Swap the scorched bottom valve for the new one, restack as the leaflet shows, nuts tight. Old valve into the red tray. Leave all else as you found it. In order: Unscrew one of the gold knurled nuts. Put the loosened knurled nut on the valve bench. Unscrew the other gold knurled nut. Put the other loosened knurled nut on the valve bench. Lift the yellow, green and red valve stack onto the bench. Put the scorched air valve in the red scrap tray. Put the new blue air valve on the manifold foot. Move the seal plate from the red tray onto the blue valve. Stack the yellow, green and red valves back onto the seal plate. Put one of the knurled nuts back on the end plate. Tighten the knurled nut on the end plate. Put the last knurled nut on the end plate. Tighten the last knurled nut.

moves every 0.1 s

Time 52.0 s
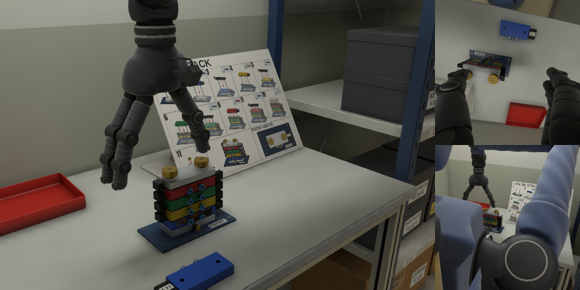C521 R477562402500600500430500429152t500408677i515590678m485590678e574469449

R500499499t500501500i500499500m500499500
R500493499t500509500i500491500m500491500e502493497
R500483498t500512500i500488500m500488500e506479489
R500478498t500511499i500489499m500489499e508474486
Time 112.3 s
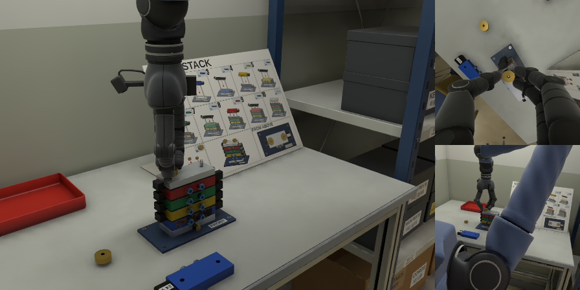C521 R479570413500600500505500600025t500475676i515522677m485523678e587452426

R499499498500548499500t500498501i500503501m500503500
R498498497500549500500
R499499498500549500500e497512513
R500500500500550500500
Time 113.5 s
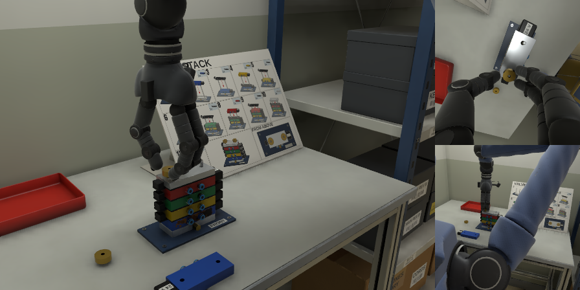C521 R478570414500600500579500439029t500474677i515524678m485525678e585464440

R501499499499549500500e498510509
R501499499500549499500
R501498498500550499500e497509508
R501499499500550500500
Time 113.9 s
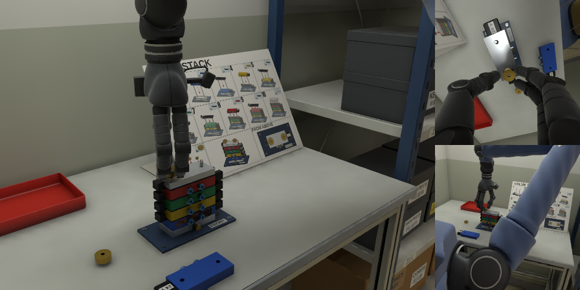C521 R478570414500600500517500401029t500474677i515524678m485525678e584468443

R502499499500550500500e499509509
R502499499500549500500
R501498498500548500500e498509507
R501499497500548500500
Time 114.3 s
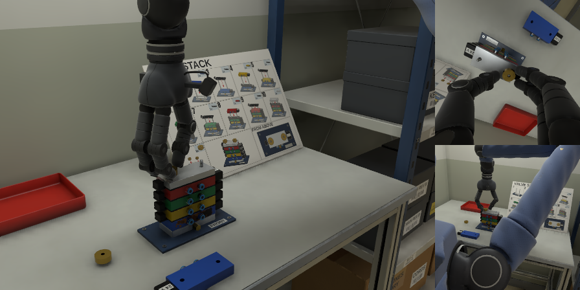C521 R479570414500600500447500415029t500474677i515524678m485525678e584471447

R501499498500547500500e498506505
R501499498500546500500e502494495
R501499497500545500500e502494495
R501498496500546500500e500502502
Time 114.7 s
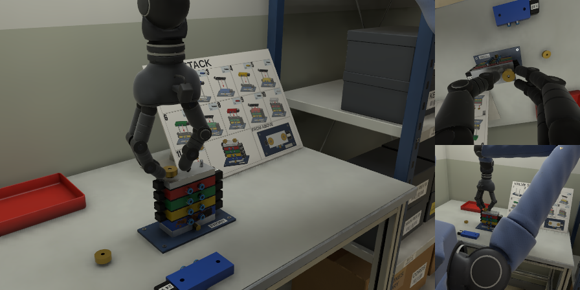C521 R479570413500600501405500468029t500474677i515524678m485525678e584470446

R500500498499542500500e500505504
R500501499499532500500e502498498
R500501498500520500500e503493494
R500499497500509500500
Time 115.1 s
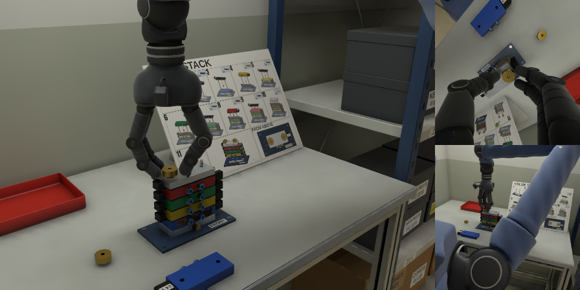C521 R479571413500600500400500509029t500474677i515524678m485525678e584469445

hold
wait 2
R500499499
hold
R500499500
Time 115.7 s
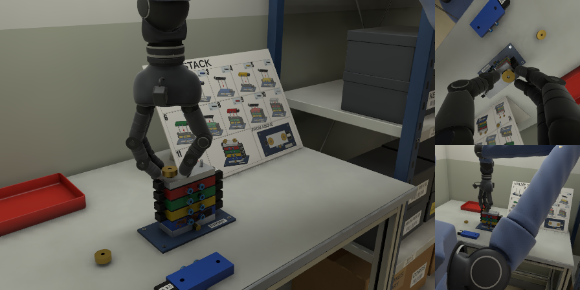C521 R479571413500600500400500509029t500474677i515524678m485525678e584469445

hold
hold
hold
Rt500505500i500495500m500496500e502496497
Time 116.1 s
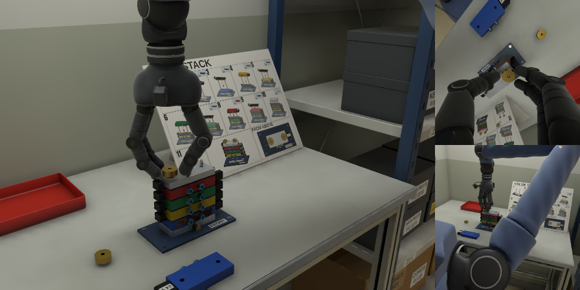C521 R479571414500600499400500509028t500474677i515524678m485525678e584469445

R501499498
Rt500505500i500495500m500496500e503492493
Rt500505500i500495500m500496500
R500498499501498500500t500500499i500500501m500496500e502495495
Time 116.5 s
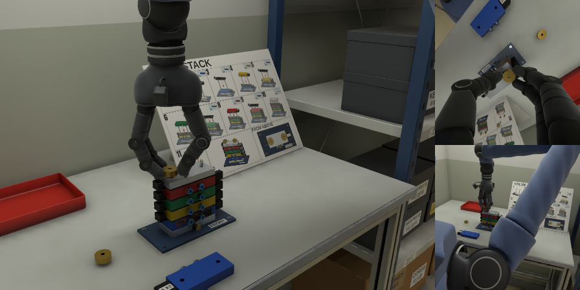C521 R480571413500600500400500509019t500479677i515520679m485521678e585466442

R500499499501496500500t500499500i500500499m500496501e501498498
R500498499500488500500i500500499m500496500e501498499
R500499500500478500500t500505499i500495499m500499500
R500499499500467500500t500511496i500490497m500495497e502495496
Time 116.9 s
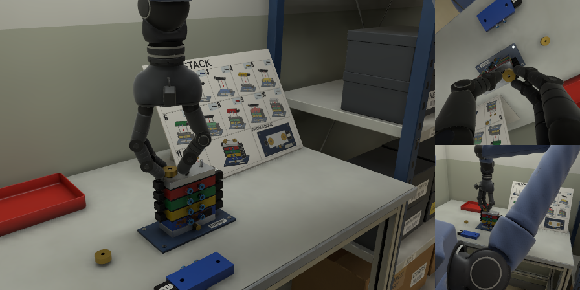C521 R479571414500600500401500485018t500479677i515521678m485518678e585464440

R500498499500459500500t500516494i500485496m500491496
R500498499500455500500t500518493i500484495m500489496e501500500
R500498499500453500500i500484494
R500498499500452500500i500484494m500490496
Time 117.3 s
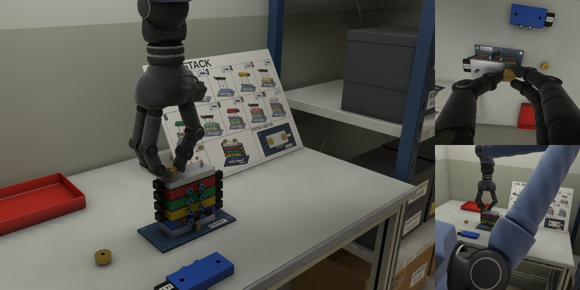C521 R479571414500600499432500426015t500481676i515520678m485517677e586463439

R499498499501451500500i500483494e501492491
R500498499501451500500
R500498498501451500500e501490490
R500498499500451500500
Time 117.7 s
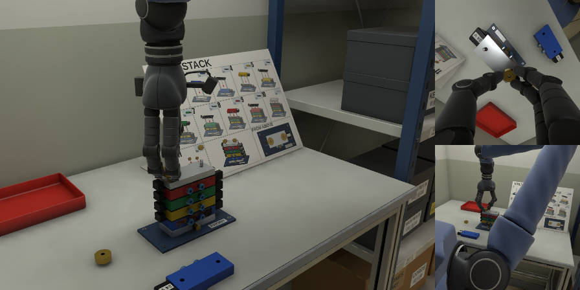C521 R478571414500600500498500400015t500481676i515520678m485517677e586459434

R500498499500451500500e501490489
R500498499501451500500
R500498498501451501500e501490488
R500498499500452500500
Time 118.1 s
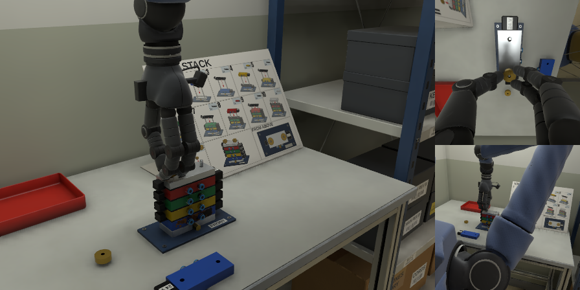C521 R478571414500600500565500424015t500481676i515520678m485517677e586454429

R501498499500451500500
R501498499501451500500e501491488
R501498499501450501500e502489485
R501498499500449501500
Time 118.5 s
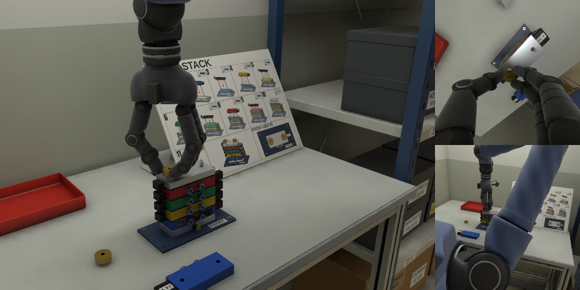C521 R478571413500600500599500488015t500481676i515520678m485517677e586450423

R501498500500449500500e501490486
R501498500501449500500
R500498499501449501500e500490484
R500498500500449501500
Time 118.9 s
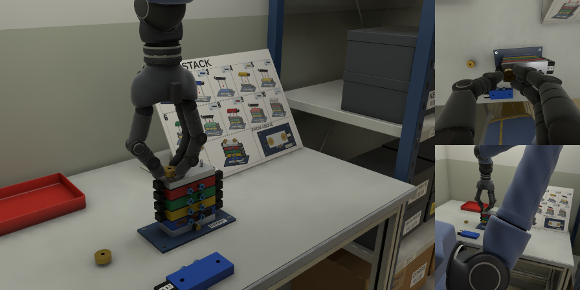C521 R478571412500600500580500560015t500480676i515519678m485517677e586445417

R501498500500449500500e500490484
R500498500500449500500
R500498500501449500500
R500498500501449501500e499490482
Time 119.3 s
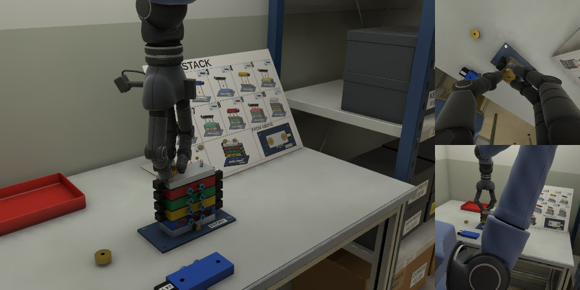C521 R479571412501600500517500599015t500480676i515519678m485516677e586441409

R500498500500449501500
R500498500500450500500
R500498500500459500500e499501499
R499498499500471500500e502507513
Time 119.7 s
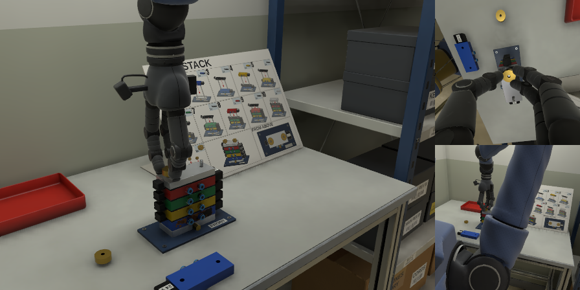C521 R479571413500600500453501588015t500480676i515519678m485516677e586438404

R499498500500484501500
R499498499
Ri500485494m500492497
hold
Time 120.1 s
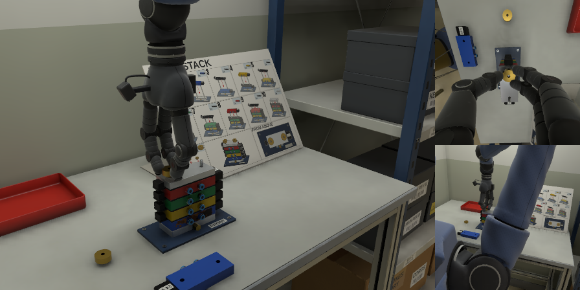C521 R480571413500600500445500583015t500480677i515519678m485516677e587440406

Rt500513495i500489496m500494498e498503505
Rt500504499i500497499m500498500e498505509
R499498499500501500500t500499500i500501500m500501500e499507512
R499498498500504500500t500498500i500502500m500502500e499508515
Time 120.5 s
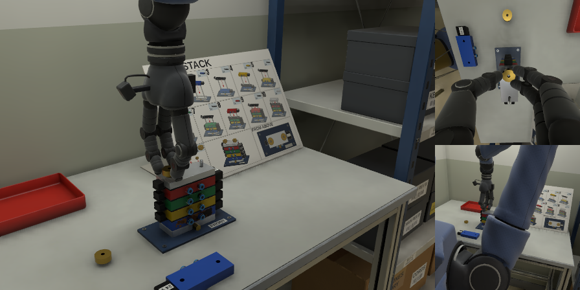C521 R479570413500600499445501584018t500478677i515520679m485517677e587441409

R498497498500509500500t500497500i500503500m500503500e499511519
R498497498501519500500t500496500i500505500m500505500e499520533
R499497498500530500500m500506500e498532549
R499498499500540500500m500506500e496536550
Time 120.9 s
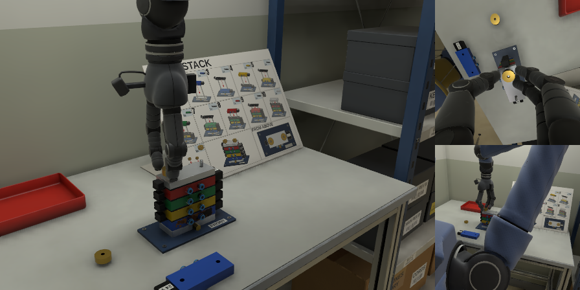C521 R479569413500600500476500597027t500474677i515525679m485523677e588449422

R500499499500547500500m500503500
R499499498500549499500
R499498497500549499500
R498499498500548500500e496510512
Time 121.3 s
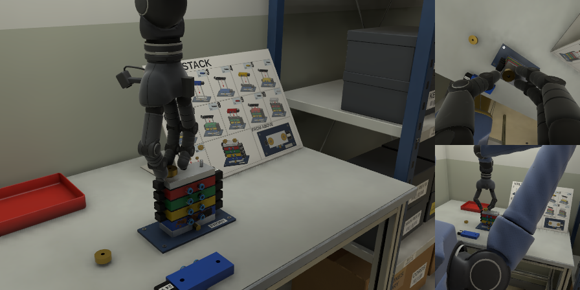C521 R478570413500600500546500589029t500474677i515525679m485525678e586457433

R499500500500549500500
R500499500500548500500
R499499500500548500500e497511510
R499499500500547500500
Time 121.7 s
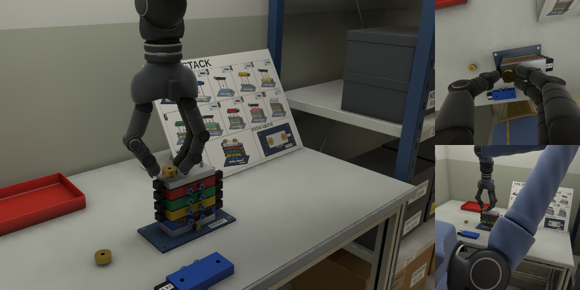C521 R478570414500600500593500536029t500474677i515525679m485525678e585461437

R500498499500546500500e498505505
R500499499500546500500e499502502
R500499499500547500500
R501499499500548500500e497510509
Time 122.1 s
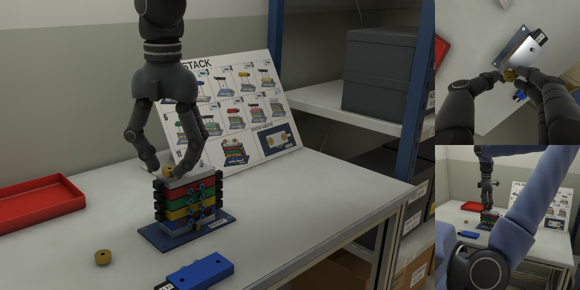C521 R478570414500600500595500468029t500474677i515525679m485525678e585463439

R501499500500548500500
R501499500500548500500e498509509
R501499500499549500500
R501498499499549500500e498509508
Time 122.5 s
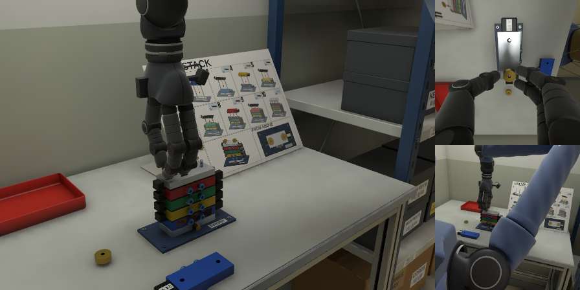C521 R478570414499600500550500413029t500474677i515525679m485525678e585467443

R501499499500549499500
R501499498500549499500
R501499498500548500500e499510508
R502499499500548500500
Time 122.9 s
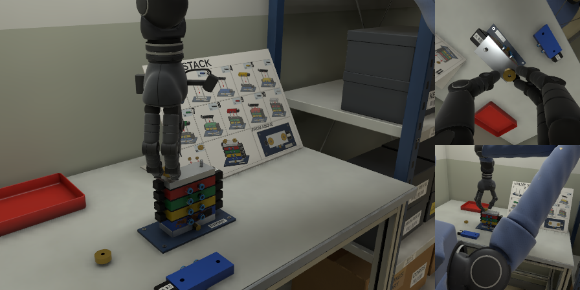C521 R479570414500600500479500402029t500474677i515525679m485525678e584471446

R502499498500549500500e499508507
R501499498500548500500
R500498497500547500500e502495497
R501499498500545500500e503492494
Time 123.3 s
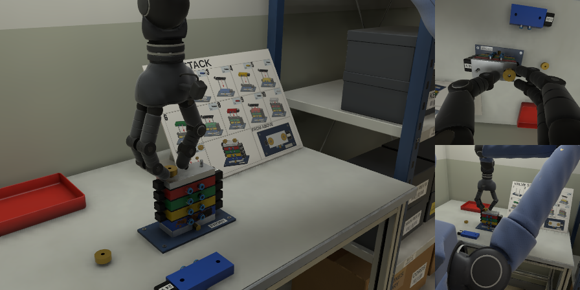C521 R479570414500600500420500440029t500474677i515525679m485525678e584472447

R501498497500545500500
R501499498499547500500e499509507
R500500499499543500500e500504503
R500501498500531500500e501496496
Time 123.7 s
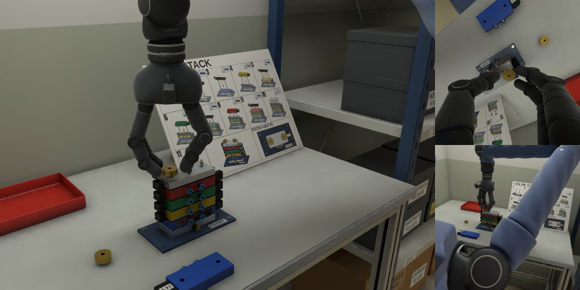C521 R479570414500600499400500499029t500474677i515525679m485525678e584472447

R500501497501519500500e502493494
hold
R500499498500502500500
hold
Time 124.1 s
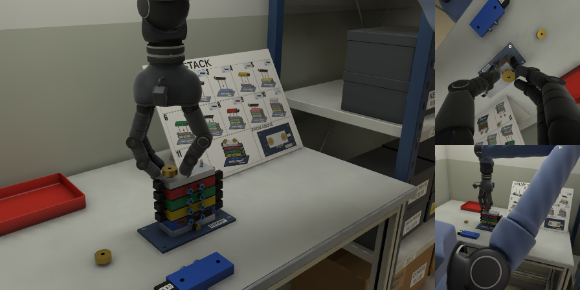C521 R479571413500600500401500511029t500474677i515525679m485525678e584470445

hold
Rt500506500i500494500m500496501e503497498
Re503493495
Rt500506499i500494499m500496500e503492494
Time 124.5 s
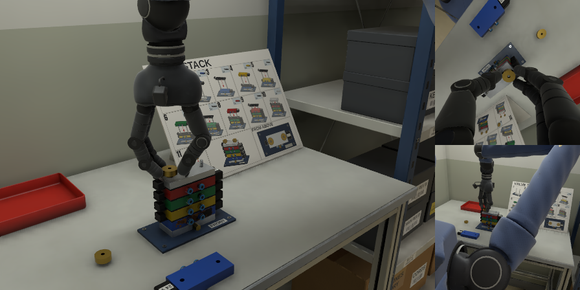C521 R479571413500600500401500510021t500478677i515521679m485522678e584468443

R500498498500499500500t500501500i500493500m500494500e503493494
R500498498500498500500i500498499e502496497
R500499498500496500500t500502499m500499500e501499500
R500499499500488500500t500509497i500494497m500496498e501500500
